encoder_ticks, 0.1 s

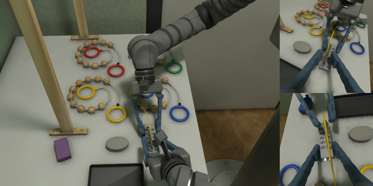R joints 10 38 -24 108 -136 88 -77, 441 -145 763, 10 63 -77, 99 -16 0, 34. L joints 85 24 -131 97 41 13 -156, 459 -76 802, 4 -85 -53, -100 -4 0, 22. Camera 613 317 1502, -19 -63 -75, -95 30 -1
2160,2476,1770,3282,497,3044,1166,34,3010,2322,556,3157,2517,2196,276,22

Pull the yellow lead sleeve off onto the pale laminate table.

2159,2476,1769,3280,497,3042,1166,24,3001,2321,564,3155,2518,2188,276,18
